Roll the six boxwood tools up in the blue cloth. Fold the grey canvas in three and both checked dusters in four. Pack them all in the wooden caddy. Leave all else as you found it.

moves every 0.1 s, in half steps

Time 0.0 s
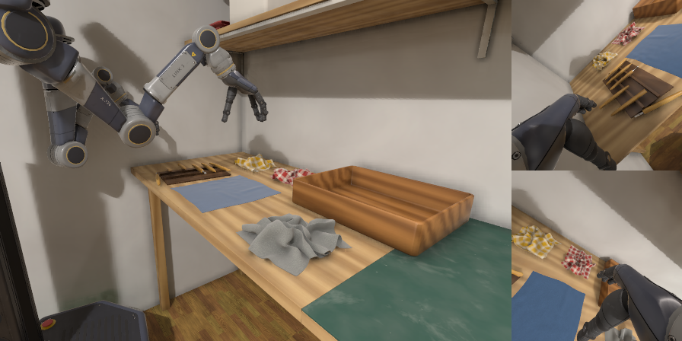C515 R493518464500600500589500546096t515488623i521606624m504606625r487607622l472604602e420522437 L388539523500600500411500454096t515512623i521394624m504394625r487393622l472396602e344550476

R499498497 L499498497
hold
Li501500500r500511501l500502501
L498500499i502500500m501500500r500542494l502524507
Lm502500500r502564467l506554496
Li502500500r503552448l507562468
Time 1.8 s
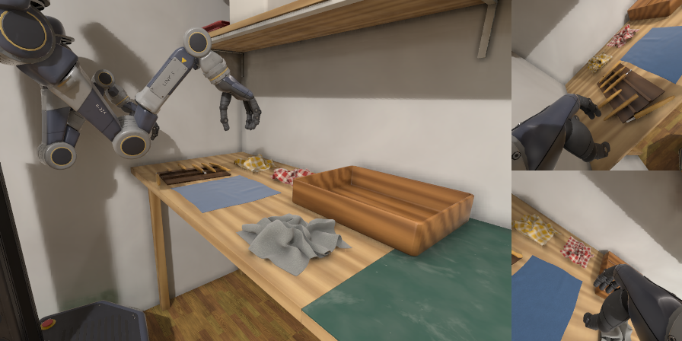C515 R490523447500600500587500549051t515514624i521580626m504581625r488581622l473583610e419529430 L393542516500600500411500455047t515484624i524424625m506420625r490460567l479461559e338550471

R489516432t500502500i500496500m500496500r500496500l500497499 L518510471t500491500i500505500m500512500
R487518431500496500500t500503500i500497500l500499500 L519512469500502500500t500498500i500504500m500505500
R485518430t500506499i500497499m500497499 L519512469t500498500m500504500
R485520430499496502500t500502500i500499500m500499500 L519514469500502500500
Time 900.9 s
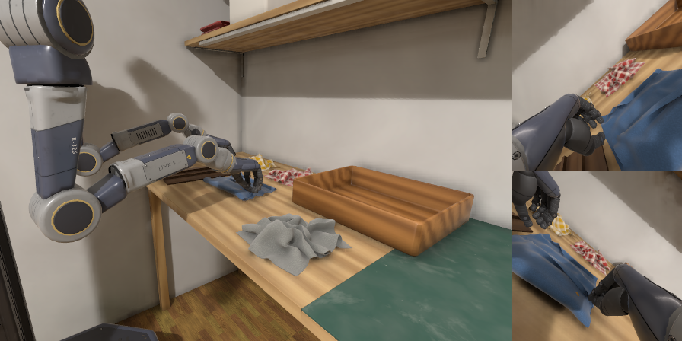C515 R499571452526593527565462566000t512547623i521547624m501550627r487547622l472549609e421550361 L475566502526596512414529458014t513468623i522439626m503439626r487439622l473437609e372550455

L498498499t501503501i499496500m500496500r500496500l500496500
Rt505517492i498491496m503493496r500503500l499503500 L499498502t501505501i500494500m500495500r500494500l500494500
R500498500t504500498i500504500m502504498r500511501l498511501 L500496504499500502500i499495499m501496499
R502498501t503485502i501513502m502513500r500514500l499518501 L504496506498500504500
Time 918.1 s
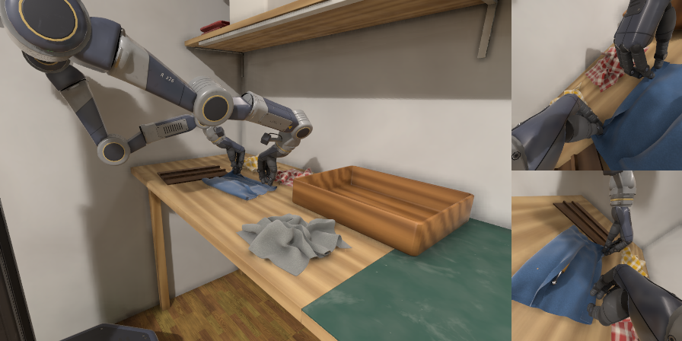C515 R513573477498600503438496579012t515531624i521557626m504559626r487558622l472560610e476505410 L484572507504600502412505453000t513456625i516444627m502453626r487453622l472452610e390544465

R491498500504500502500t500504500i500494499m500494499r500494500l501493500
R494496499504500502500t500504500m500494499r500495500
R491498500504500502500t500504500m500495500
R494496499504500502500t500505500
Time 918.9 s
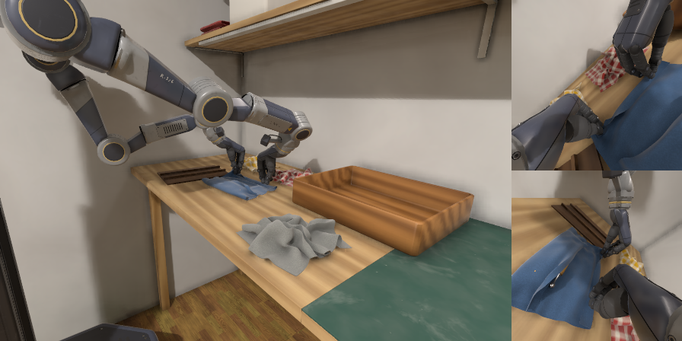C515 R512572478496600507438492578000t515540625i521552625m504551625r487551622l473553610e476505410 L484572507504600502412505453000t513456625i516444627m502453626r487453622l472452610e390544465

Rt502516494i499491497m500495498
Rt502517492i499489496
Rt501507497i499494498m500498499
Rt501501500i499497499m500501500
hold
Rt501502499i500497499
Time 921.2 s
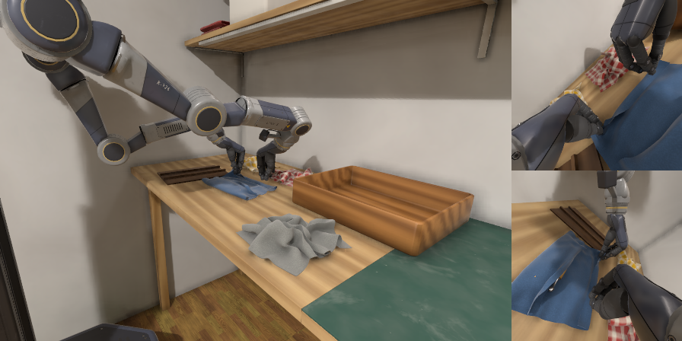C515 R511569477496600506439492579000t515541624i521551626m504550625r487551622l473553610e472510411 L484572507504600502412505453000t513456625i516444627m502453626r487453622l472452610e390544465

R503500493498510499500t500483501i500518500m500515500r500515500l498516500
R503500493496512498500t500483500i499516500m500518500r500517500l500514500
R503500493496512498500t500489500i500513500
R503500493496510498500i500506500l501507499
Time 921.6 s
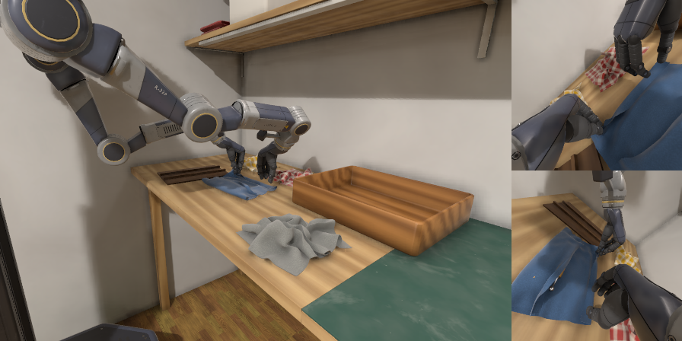C515 R513569476497600504446495584027t515525624i521567625m504567625r487568622l472569610e469514410 L484572507504600502412505453000t513456625i516444627m502453626r487453622l472452610e390544465

R505500494498510499500
R504502495498510499500
R503502495498508499500l500501500
R501504494498506499500
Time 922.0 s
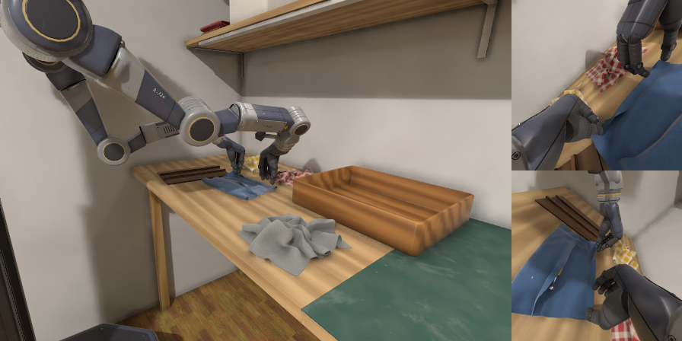C515 R514570475498600503452496588034t515522624i521571626m504571625r487572622l472574609e468516410 L484572507504600502412505453000t513456625i516444627m502453626r487453622l472452610e390544465

R500504496498504499500
R499512497
R498518499
R498516499
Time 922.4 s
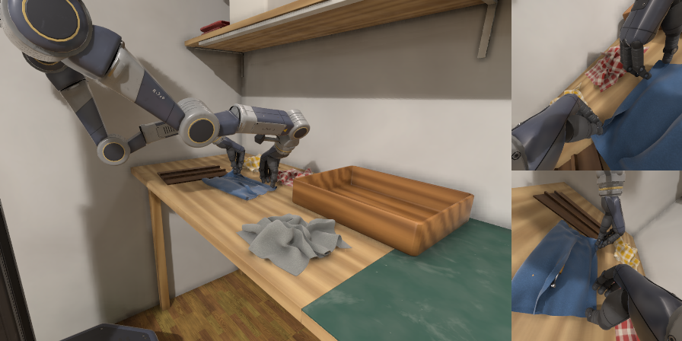C515 R515573475498600502454498589034t515522624i521571626m504571625r487572622l472574609e468516409 L484572507504600502412505453000t513456625i516444627m502453626r487453622l472452610e390544465

R496510498
R498506499
R496504498
R497502496
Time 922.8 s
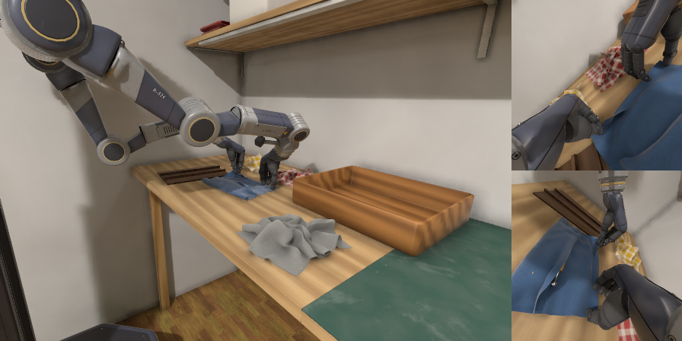C515 R515575475498600502454498589034t515522624i521571626m504571625r487572622l472574609e469516409 L484572507504600502412505453000t513456625i516444627m502453626r487453622l472452610e390544465

hold
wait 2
R496502500t500501500i500498500m500498500r500498500l500498500
R494502504t500505500i500494500m500495500r500494500l500495500
R494502504502500501500m500495500l500495500
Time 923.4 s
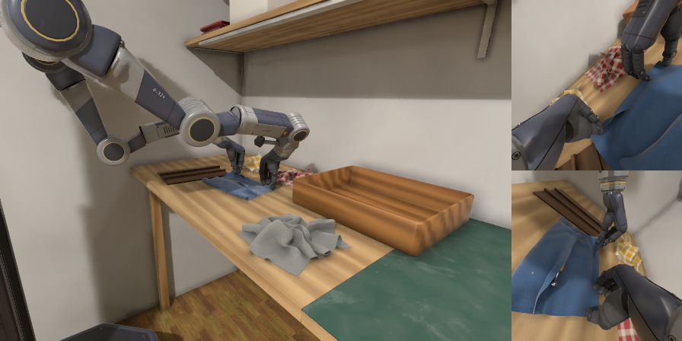C515 R515575475499600502454498589032t515523624i521569626m504569626r487570622l472572609e469516409 L484572507504600502412505453000t513456625i516444627m502453626r487453622l472452610e390544465

R494502504i500494500m500494500r500494500l500495500
R494502504502500501500t500504500i500494500m500494500r500494500l500495500
R493502505t500504500i500494500m500494500r500494500l500495500
R491502505502500501500t500504500i500494500m500494500r500494500l500495500
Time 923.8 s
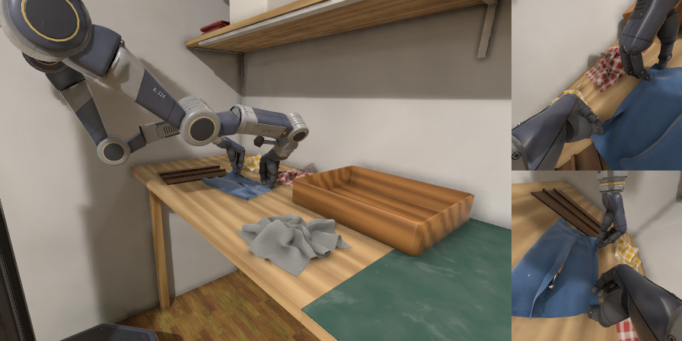C515 R514575476498600503454497589019t515528624i521562626m504562626r487562622l472565609e469515410 L484572507504600502412505453000t513456625i516444627m502453626r487453622l472452610e390544465

R492502503504500502500t500505500i500494500m500494500r500494500l500495500
R494502504t500505500i500494500m500494500r500494500l500495500
R495502502504500502500t500505500i500494500m500494500r500494500l500495500
R495502502504500502500t500505500i500493500m500494500r500494499l500495500
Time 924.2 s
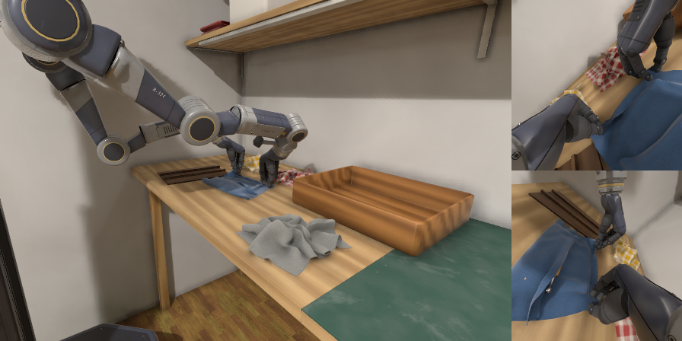C515 R513575478497600505454494589008t515532625i521555626m504555626r487555622l472559609e468516410 L484572507504600502412505453000t513456625i516444627m502453626r487453622l472452610e390544465

R495502502504500502500t500506500i500493499m500494500r500494499l500495500
R493502501504500502500t500506500i500493498m500494499r500494500l500495500
Rt500506500l500495500
Rt501507499m501496499l500495500
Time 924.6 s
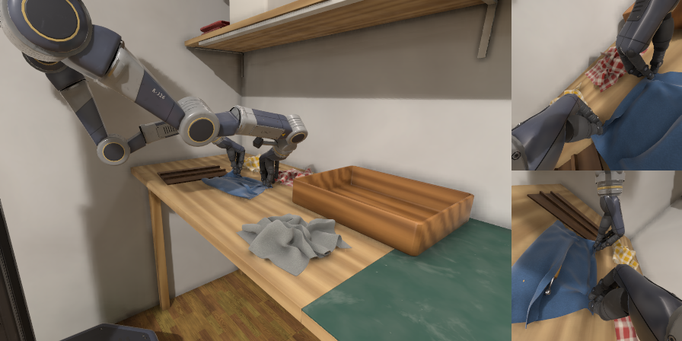C515 R513574478497600507455492589000t514536625i522549625m503549626r487548622l472553609e468516410 L484572507504600502412505453000t513456625i516444627m502453626r487453622l472452610e390544465

R496504498t502513496i499494498m501495498l500496500
Rt503523491i498488495m501492496
Rt504532485i497483492m501490494
hold
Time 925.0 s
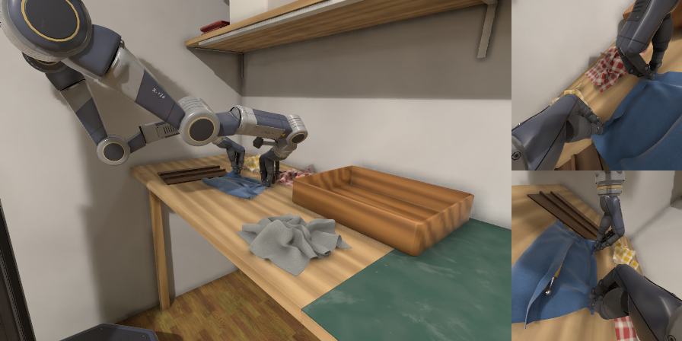C515 R513575479497600507455492589000t514538625i523549625m503548626r487547622l472549609e468516410 L484572507504600502412505453000t513456625i516444627m502453626r487453622l472452610e390544465

Rt504530486
Rm502490495
hold
hold
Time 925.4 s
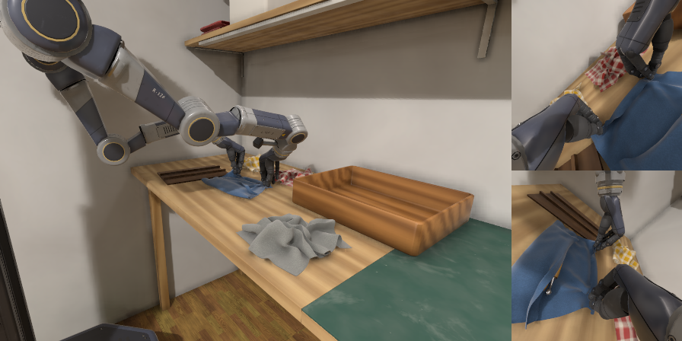C515 R513575479497600507455492589000t515539624i522549625m506550626r487547622l472549609e468516410 L484572507504600502412505453000t513456625i516444627m502453626r487453622l472452610e390544465

R495496496
R494488495
R494484495
R495482497
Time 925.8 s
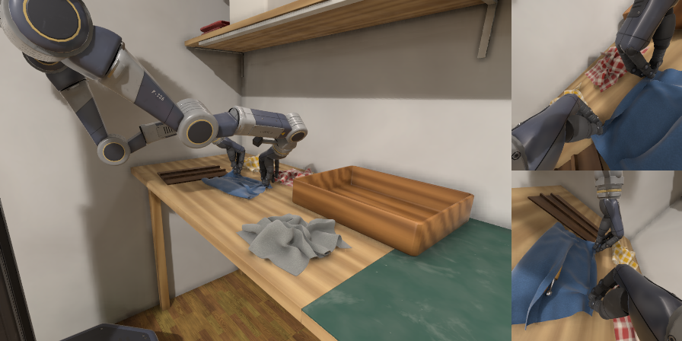C515 R513573478496600507455492589000t515539624i522549625m506550627r487547622l472549609e467517410 L484572507504600502412505453000t513456625i516444627m502453626r487453622l472452610e390544465

R495488497
hold
hold
hold
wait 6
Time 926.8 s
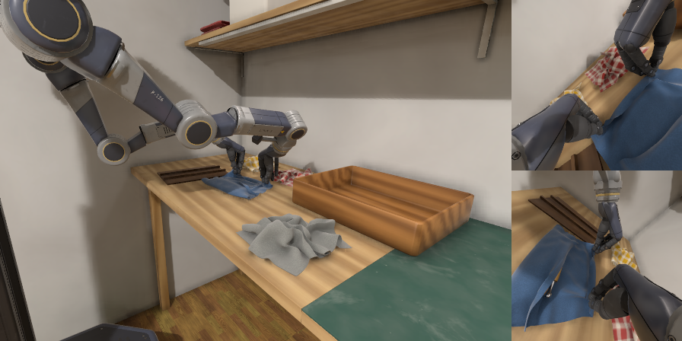C515 R512572478496600507455492589000t515539625i522549625m506550627r487547622l472549609e466518410 L484572507504600502412505453000t513456625i516444627m502453626r487453622l472452610e390544465

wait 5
R495494496 L497494496
R494488495500502500500 L494490495499500502500
R492484494498504499500 L493488492
R492482494498504499500 L493486492499500502500
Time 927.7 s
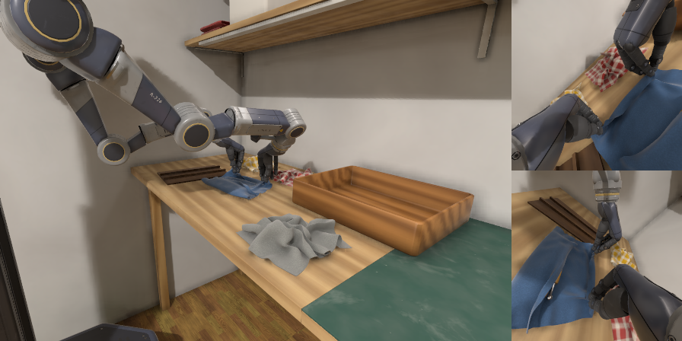C515 R511570477497600507456493589000t515539625i522549625m506550627r487547622l472549609e465519410 L483571506503600502412504453000t513456625i516444627m502453626r487453622l472452610e390544464

R490482493498504499500 L490486493498500504500
R490482493498504499500 L490486493498500504500
R488482492 L491486491498500504500
R489482490498504499500 L491486491498500504500
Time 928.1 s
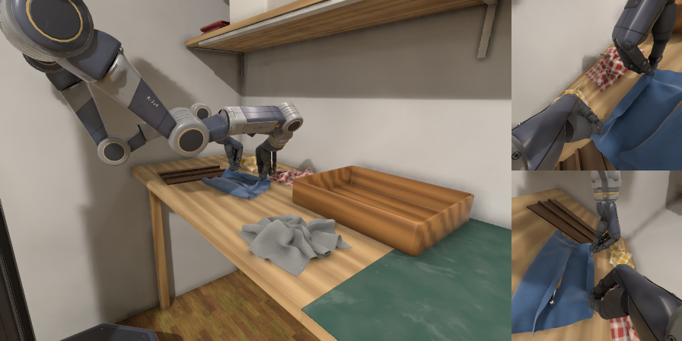C515 R510566476497600505458494591000t515539625i522549625m506550627r487547622l472549609e461522410 L481568505501600500412501453000t513456625i516444627m502453626r487453622l472452610e390543465

R487482489498504499500 L488486492498500504500
R486482489498504499500 L488486492498500504500
R484482488497504501500 L487486489497500505500
R484482488497506501500e483508503 L486486489497500505500
